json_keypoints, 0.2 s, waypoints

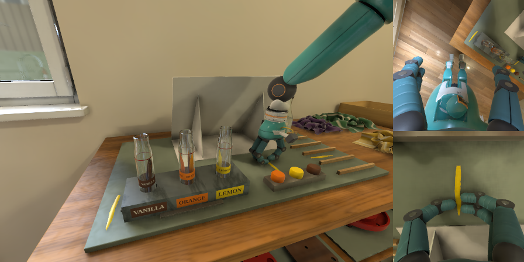R 322 -553 11, 2 1 -100, 46 89 2, 8, tips 0 -14 129, 12 11 130, -12 11 131. L 439 -21 428, 1 0 -100, 0 -100 0, 126, tips 0 75 145, 12 -74 147, -12 -74 147. Base. Head -46 21. Camera 173 -66 295, 65 -67 -36, -72 -70 0
{"right": {"points": [319.7, -553.9, 131.0, 315.8, -564.9, 10.7, 328.6, -540.3, 11.3], "thumb": [0.0, -13.7, 129.0], "index": [11.5, 11.5, 130.2], "middle": [-11.5, 10.8, 130.7]}, "left": {"points": [438.5, -21.5, 548.2, 439.3, -94.4, 428.2, 439.2, 51.7, 428.3], "thumb": [0.0, 75.1, 145.4], "index": [11.5, -74.0, 146.6], "middle": [-11.5, -74.0, 146.6]}, "base": [0.0, 0.0, 0.000], "head": [-0.799, 0.368]}

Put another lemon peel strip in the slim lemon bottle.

{"right": {"points": [319.7, -554.0, 129.6, 317.3, -561.9, 9.4, 326.9, -543.4, 9.8], "thumb": [0.0, -10.3, 129.0], "index": [11.5, 7.0, 130.3], "middle": [-11.5, 5.9, 130.7]}, "left": {"points": [438.8, -21.7, 548.0, 439.6, -94.6, 427.9, 439.5, 51.5, 428.1]}, "base": [0.0, 0.1, 0.000], "head": [-0.797, 0.366]}
